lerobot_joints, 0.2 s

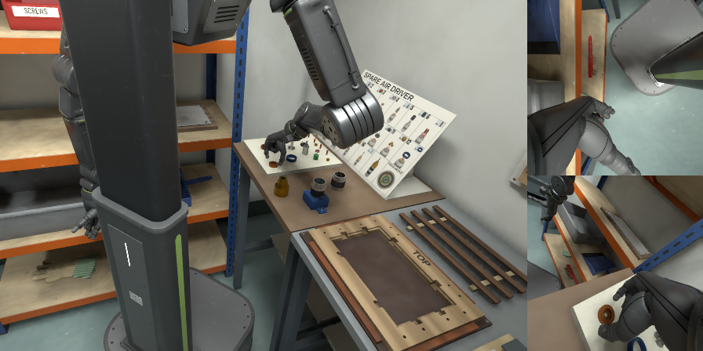R joints -2 39 -41 98 60 -45 -56, 312 -133 841, 0 1 -100, 23 97 1, 27, tips 12 12 105, 12 66 105, 5 37 62, -8 33 56, -18 33 50. L joints -25 9 -8 31 10 -25 10, -111 273 624, -81 -5 -58, -56 -18 81, 81, tips 13 10 103, 18 -89 104, 3 -90 105, -11 -90 102, -24 -88 86. Torso joints 927. Base. Camera -521 -512 1375, 75 37 -55, 49 -87 9
{"right_j1.pos": -1.8, "right_j2.pos": 38.6, "right_j3.pos": -40.7, "right_j4.pos": 98.0, "right_j5.pos": 60.5, "right_j6.pos": -45.2, "right_j7.pos": -56.0, "right_grip.pos": 33, "right_thumb_x.pos": 12.1, "right_thumb_y.pos": 12.0, "right_thumb_z.pos": 104.7, "right_index_x.pos": 12.5, "right_index_y.pos": 66.2, "right_index_z.pos": 105.3, "right_middle_x.pos": 4.9, "right_middle_y.pos": 36.6, "right_middle_z.pos": 62.0, "right_ring_x.pos": -8.5, "right_ring_y.pos": 33.4, "right_ring_z.pos": 55.8, "right_little_x.pos": -18.2, "right_little_y.pos": 32.7, "right_little_z.pos": 50.2, "left_j1.pos": -24.6, "left_j2.pos": 8.9, "left_j3.pos": -8.1, "left_j4.pos": 31.5, "left_j5.pos": 9.7, "left_j6.pos": -24.7, "left_j7.pos": 10.4, "left_grip.pos": 100, "left_thumb_x.pos": 12.6, "left_thumb_y.pos": 10.5, "left_thumb_z.pos": 103.3, "left_index_x.pos": 17.7, "left_index_y.pos": -89.1, "left_index_z.pos": 104.2, "left_middle_x.pos": 3.4, "left_middle_y.pos": -89.6, "left_middle_z.pos": 105.2, "left_ring_x.pos": -10.5, "left_ring_y.pos": -90.1, "left_ring_z.pos": 102.1, "left_little_x.pos": -23.7, "left_little_y.pos": -87.9, "left_little_z.pos": 85.7, "t1.pos": 926.5, "forward.pos": 0.0, "left.pos": 0.0, "turn_left.pos": 0.0}

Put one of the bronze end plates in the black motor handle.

{"right_j1.pos": -1.6, "right_j2.pos": 38.3, "right_j3.pos": -40.8, "right_j4.pos": 97.4, "right_j5.pos": 60.6, "right_j6.pos": -45.2, "right_j7.pos": -56.3, "right_grip.pos": 34, "right_thumb_x.pos": 12.0, "right_thumb_y.pos": 12.5, "right_thumb_z.pos": 104.4, "right_index_x.pos": 12.4, "right_index_y.pos": 66.5, "right_index_z.pos": 105.3, "right_middle_x.pos": 4.9, "right_middle_y.pos": 36.0, "right_middle_z.pos": 62.2, "right_ring_x.pos": -8.5, "right_ring_y.pos": 33.4, "right_ring_z.pos": 55.9, "right_little_x.pos": -17.6, "right_little_y.pos": 32.7, "right_little_z.pos": 49.5, "left_j1.pos": -24.6, "left_j2.pos": 8.9, "left_j3.pos": -8.1, "left_j4.pos": 31.5, "left_j5.pos": 9.7, "left_j6.pos": -24.7, "left_j7.pos": 10.4, "left_grip.pos": 100, "left_thumb_x.pos": 12.6, "left_thumb_y.pos": 10.4, "left_thumb_z.pos": 103.3, "left_index_x.pos": 17.7, "left_index_y.pos": -89.0, "left_index_z.pos": 104.2, "left_middle_x.pos": 3.4, "left_middle_y.pos": -89.5, "left_middle_z.pos": 105.2, "left_ring_x.pos": -10.5, "left_ring_y.pos": -90.1, "left_ring_z.pos": 102.1, "left_little_x.pos": -23.6, "left_little_y.pos": -87.9, "left_little_z.pos": 85.7, "t1.pos": 926.5, "forward.pos": -0.1, "left.pos": 0.0, "turn_left.pos": 0.0}
